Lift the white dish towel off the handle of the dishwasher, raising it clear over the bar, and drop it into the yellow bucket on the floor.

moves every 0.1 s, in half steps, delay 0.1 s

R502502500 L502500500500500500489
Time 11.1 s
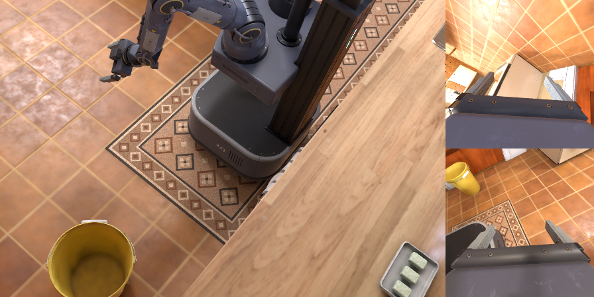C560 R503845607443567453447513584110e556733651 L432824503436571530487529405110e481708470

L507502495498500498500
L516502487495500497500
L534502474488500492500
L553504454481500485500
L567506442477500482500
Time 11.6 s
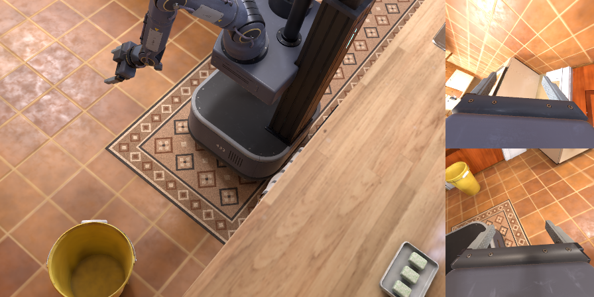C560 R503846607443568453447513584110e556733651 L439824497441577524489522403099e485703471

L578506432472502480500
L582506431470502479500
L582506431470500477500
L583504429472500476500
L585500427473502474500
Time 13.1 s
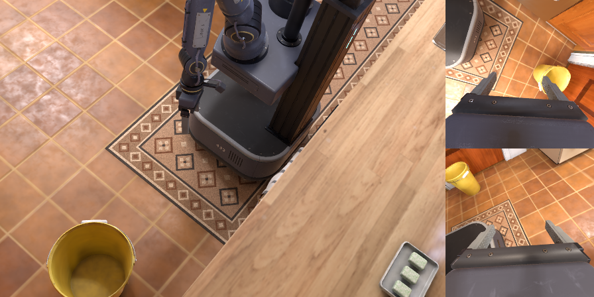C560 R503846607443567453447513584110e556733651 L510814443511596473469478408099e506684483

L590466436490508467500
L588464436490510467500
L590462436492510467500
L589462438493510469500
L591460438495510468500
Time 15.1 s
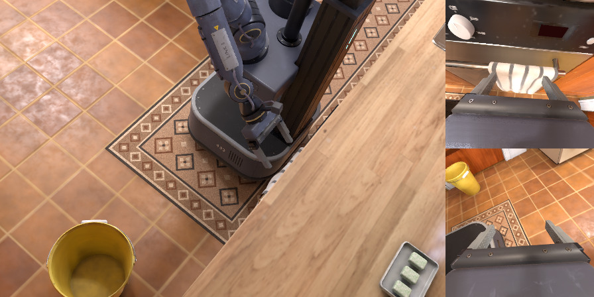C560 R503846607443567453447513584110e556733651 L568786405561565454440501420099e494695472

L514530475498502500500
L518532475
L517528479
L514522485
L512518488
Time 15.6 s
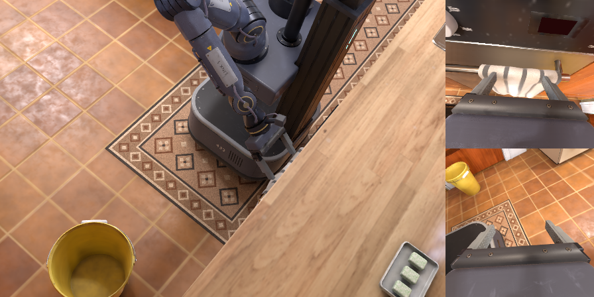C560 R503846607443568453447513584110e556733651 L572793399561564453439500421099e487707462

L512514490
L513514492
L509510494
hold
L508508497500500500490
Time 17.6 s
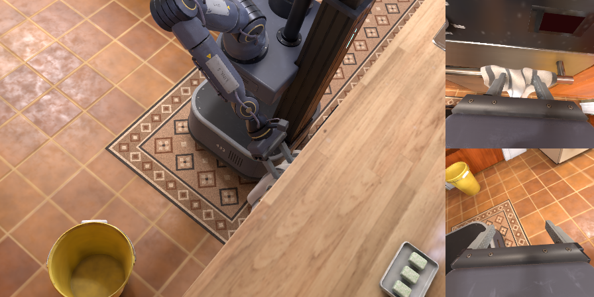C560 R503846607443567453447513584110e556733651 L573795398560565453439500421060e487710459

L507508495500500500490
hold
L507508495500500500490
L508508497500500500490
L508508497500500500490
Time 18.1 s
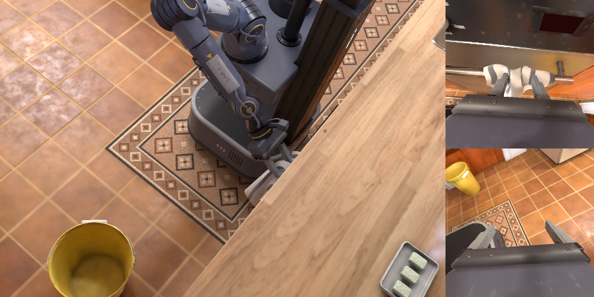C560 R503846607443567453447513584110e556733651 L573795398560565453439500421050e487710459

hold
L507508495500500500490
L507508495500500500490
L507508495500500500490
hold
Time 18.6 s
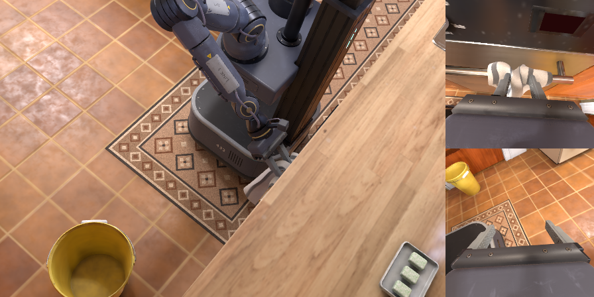C560 R503846607443567453447513584110e556733651 L573795398560565453439499421037e487710459

L507508495500500500490
L507508495500500500490
L507508495500500500490
L507508495500500500490
hold
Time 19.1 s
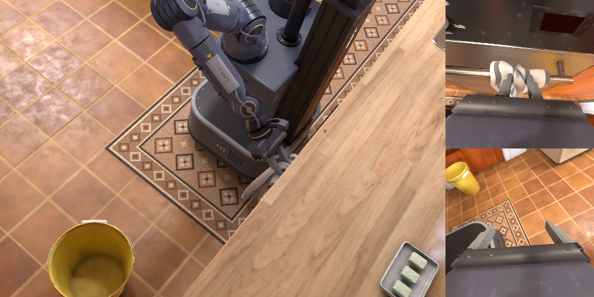C560 R503846607443567453447513584110e556733651 L573795398560565453439499421022e487710459

L509508494500500500490
L509506494500500498490
L507508495500500500494
L507508495500500500494
hold
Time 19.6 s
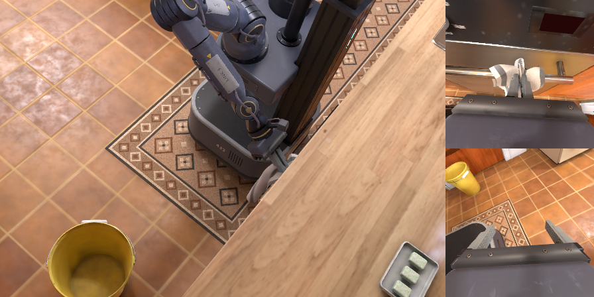C560 R503846607443567453447513584110e556733651 L573795398560565453439499421006e487710459

hold
hold
hold
hold
hold
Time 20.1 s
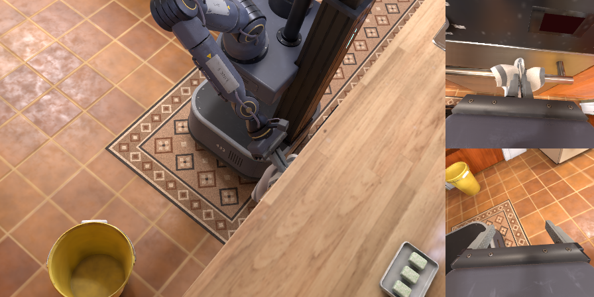C560 R503846607443567453447513584110e556733651 L573795398560565453439500421005e487710459

hold
hold
hold
hold
hold
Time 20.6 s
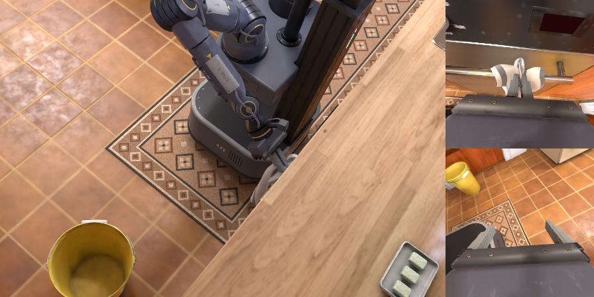C560 R503846607443567453447513584110e556733651 L573795398560565453439500421005e487710459

hold
hold
hold
hold
hold
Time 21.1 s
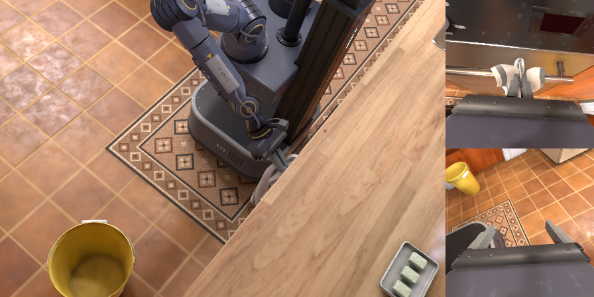C560 R503846607443567453447513584110e556733651 L573795398560565453439500421005e487710459

hold
L507502495
L507492495
L506476497
L502460500500502500495
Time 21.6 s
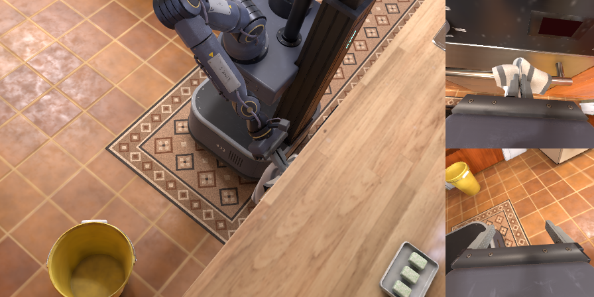C560 R503845607443568453447513584110e556733651 L574792397560565453439500421005e490706460

L501446504
R500502500 L499436504
L498426502
L498422502
L498418502
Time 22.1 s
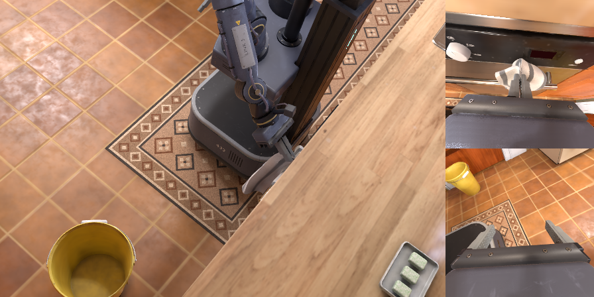C560 R503845607443567453447513584110e556733651 L573773398560565453438500421003e516682478

L498412502
L499406504500500498500e633468577
L498404502e615484568
L498400500498502500500e589494558
L498398502e563500548
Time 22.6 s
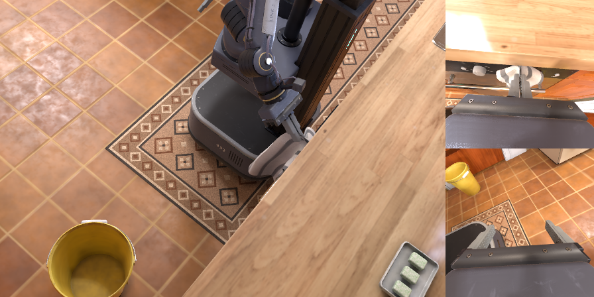C560 R503845607443567453447513584110e556733651 L571748400559566452437500422003e546675497

L500388500e550502540
R502502502 L500398500
L498412498500500498500
R500502500 L496424501
L498450500
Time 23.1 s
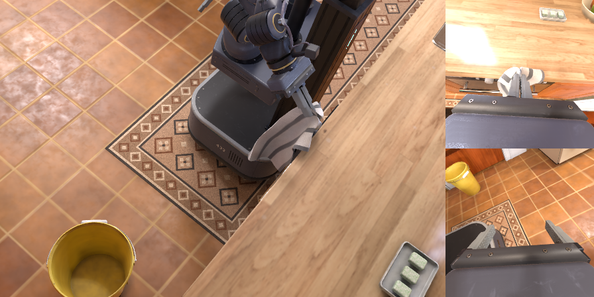C560 R503845607443567453447513584110e556733651 L571721400559565451437500423003e555676504

L500470500
L500488498
hold
hold
hold
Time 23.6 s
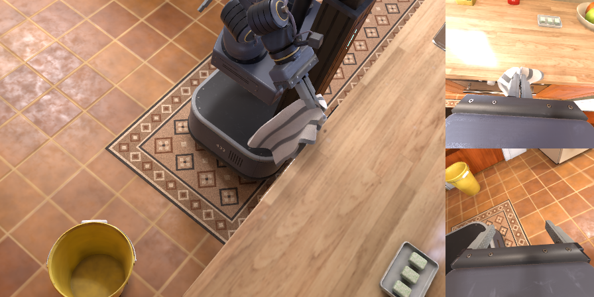C560 R503845607443567453447513584110e556733651 L570717400559564451437500422003e555676504

hold
hold
L504504497
L504506497
hold
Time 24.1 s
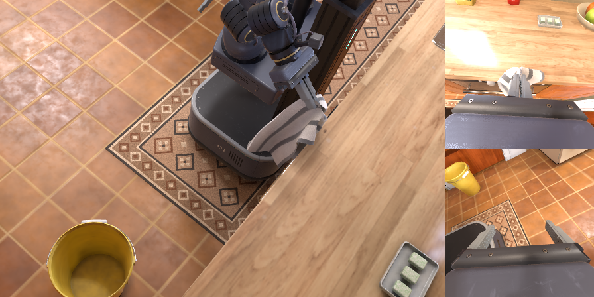C560 R503845607443567453447513584110e556733651 L571717400559564451437500422003e555676504

hold
hold
L500502500
L492502499500502500500
L481504497500506500500
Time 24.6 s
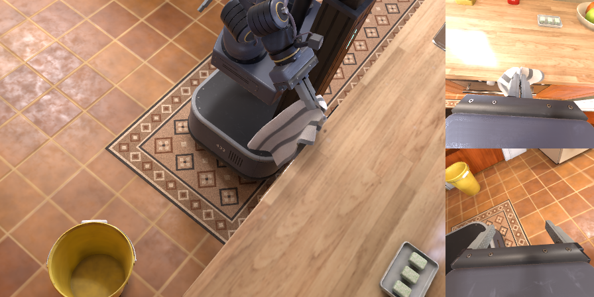C560 R503845607443567453447513584110e556733651 L570717400559564451436500423003e555676504

L461506497500510500500
L440508494500516500500
L417510492500522500500
L401512491500526502500
L395518490502526502500
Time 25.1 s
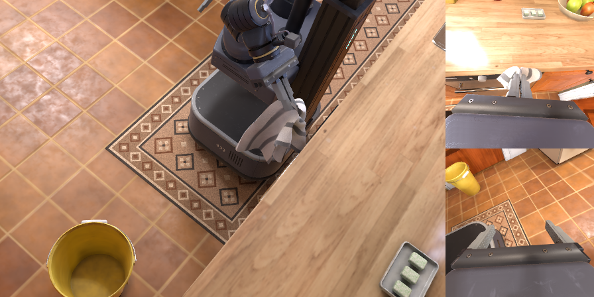C560 R503845607443567453447513584110e556733651 L551719398550564442425500434003e555676503

L394526486502528500500
L397538479500528500500
L403548476500528502500
L404556474500528502500
L408562471500528500500
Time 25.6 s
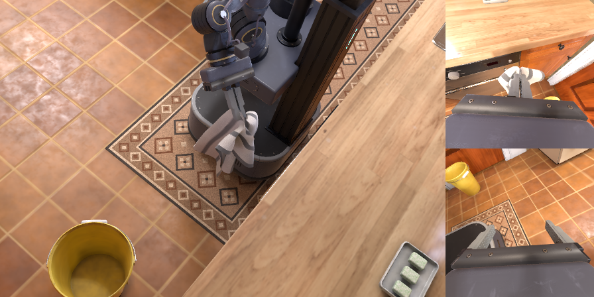C560 R503845607443567453447513584110e556733651 L523729393534565432410500455003e548676494

L414564470500528500500
L416566470500528502500
L418570469500526502500
L422570469500526500500
L426572468500526500500
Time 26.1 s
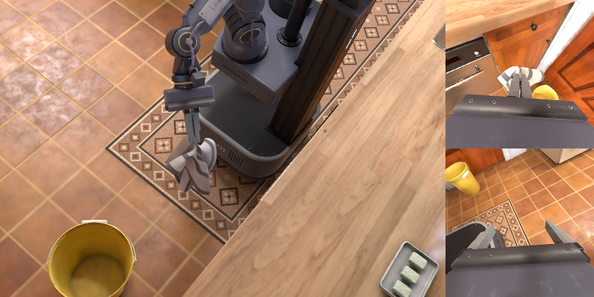C560 R503846607443567453447513584110e556733651 L500748384517565426402501479003e531677485

L425574466500524502500
L423576466500526502500
L425574466500526500500
L425574466500526500500
L425574466500524500500
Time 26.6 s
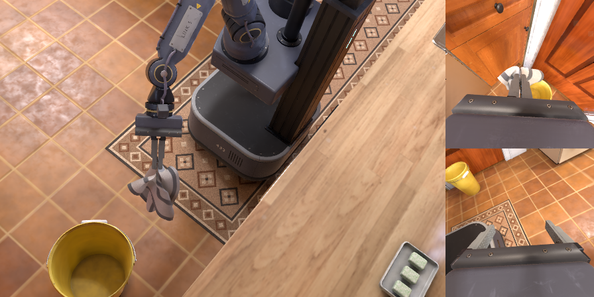C560 R503846607443568453447513584110e556733651 L478768375499566425400501502003e508685477

L428572468500524502500
L426576468500526502500
L428574468498526500500
L428574468498524500500
L428580470500524502500
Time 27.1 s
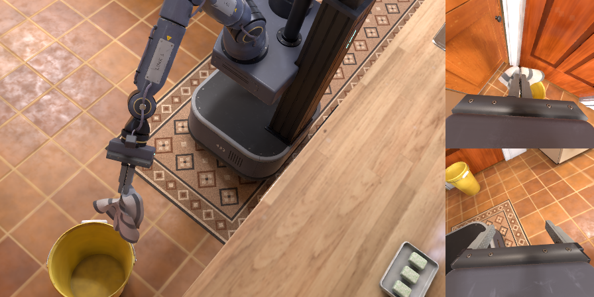C560 R503846607443568453447513584110e556733651 L457788367482566427403501524003e491701465

L434580471500524502500
L441582474500522500500
L443590475500522500500
L452594478498520502500
L460598480498518502500
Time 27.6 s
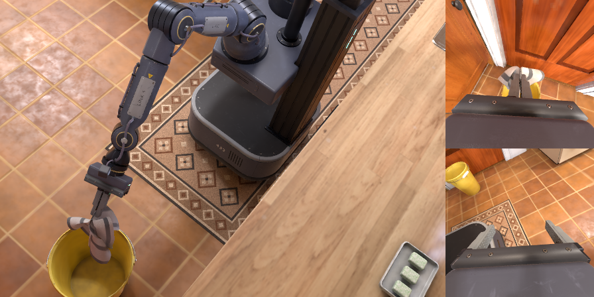C560 R503845607443568453447513584110e556733651 L441812360468567433410500543003e484721452

L467602485500516500500
L476602488500512500500
L484604491498510502500
L491606493498510500500
L495606497498508500500
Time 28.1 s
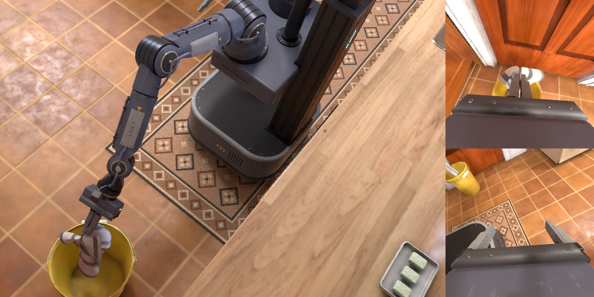C560 R503846607443568453447513584110e556733651 L434841357460567437415500553003e477748447

L500608498500506500500
L502606500500506500500
L504602499498506500500
L502584498
L502566498500504502500
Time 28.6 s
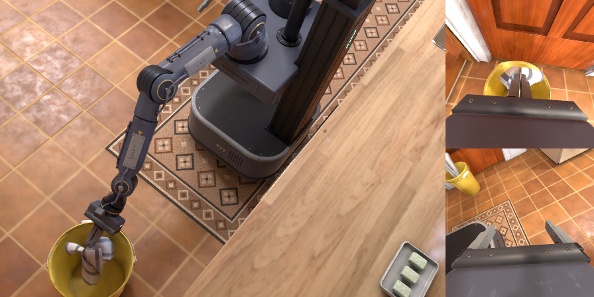C560 R503846607443568453447513584110e556733651 L434868357457567439418500557003e480776446

L502544498
L502524500
L500510500
L502504500
hold
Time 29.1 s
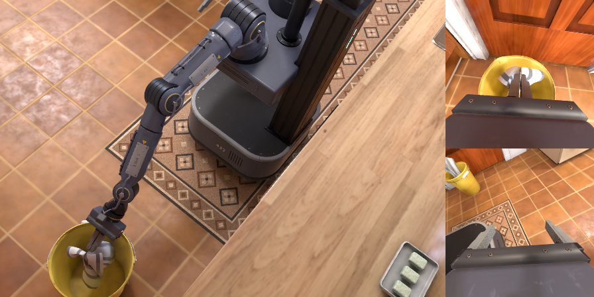C560 R503846607443568453447513584110e556733651 L434875357456567440419499558003e484783444

hold
hold
hold
L500498500
hold
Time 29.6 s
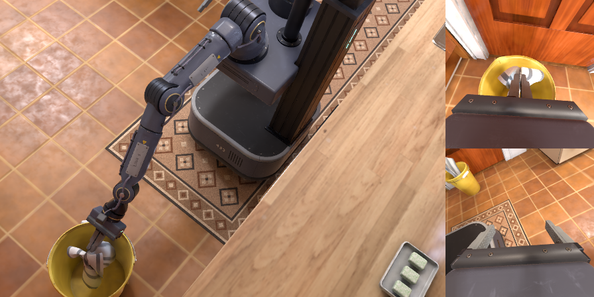C560 R503846607443568453447513584110e556733651 L434874357456567440419499558003e484783444

L500498500
hold
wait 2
L500500500500500500540
L500500500500500500540
L502500500500500500540
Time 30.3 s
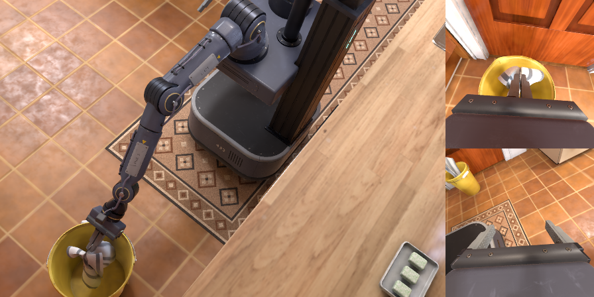C560 R503846607443568453447513584110e556733651 L434874357456567439418499558003e484782444

L502502500500500500540
L500500500500502500540
L500500500500502500531
L502500500
hold
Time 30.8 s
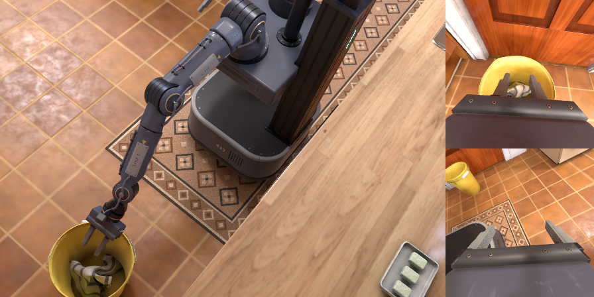C560 R503846607443568453447513584110e556733651 L434874357456567440419499559044e484782444

L500500502500500500540
L503494506500500500540
L508482511500500500540
L513464518500500500538
L518446523
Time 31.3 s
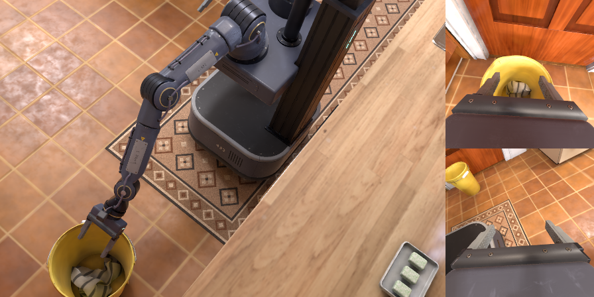C560 R503846607443568453447513584110e556733651 L435870360456567440419499559084e479776448

L525432530e455416532
L528428534e465410530
Re502494500 L526432534e474416529
L521444529e484430523
L514464520500500500500e493450515
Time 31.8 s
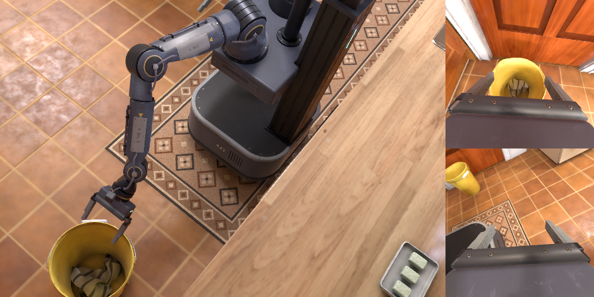C560 R503846607443568453447513584110e556733651 L442852368456567440419500559110e470756456

L508478511
L505492505
hold
hold
hold
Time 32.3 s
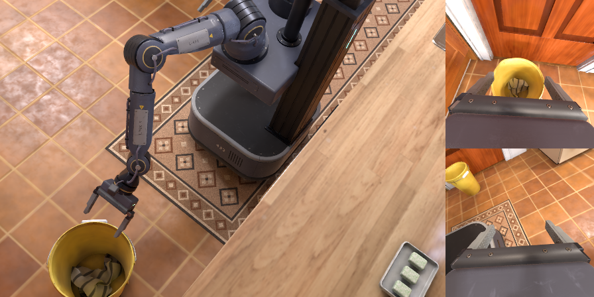C560 R503845607443568453447513584110e556733651 L443849370456567440419500559110e469752457

hold
hold
hold
hold
hold
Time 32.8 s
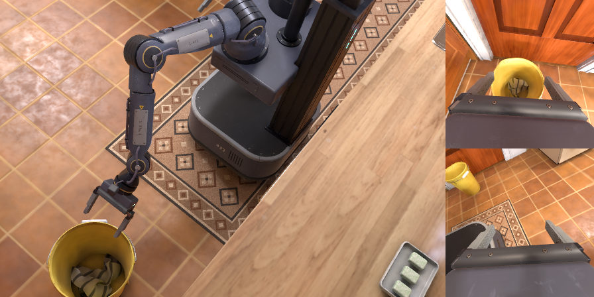C560 R503846607443568453447513584110e556733651 L442849370456567440419500559110e469752457

hold
